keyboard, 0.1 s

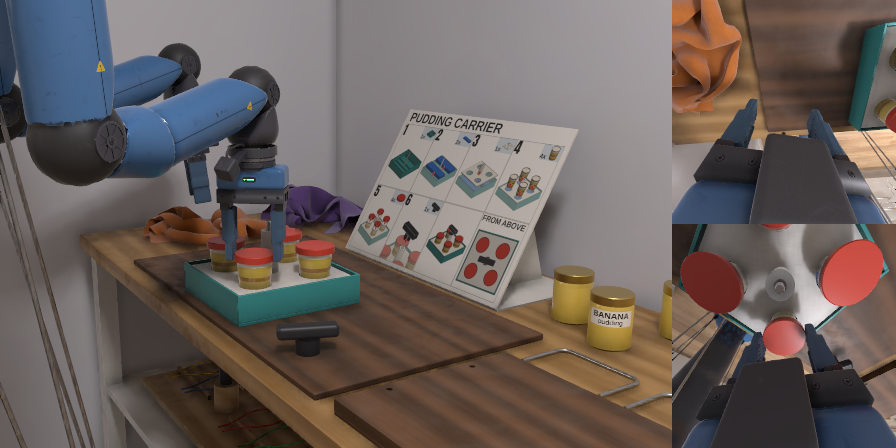R -116 292 1088, 0 100 0, 99 0 -10, 58. L -243 261 1378, 12 99 3, 28 -1 -96, 73. Base. Camera 393, 0 23 97, 100 0 0

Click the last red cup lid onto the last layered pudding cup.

R> f1 z15
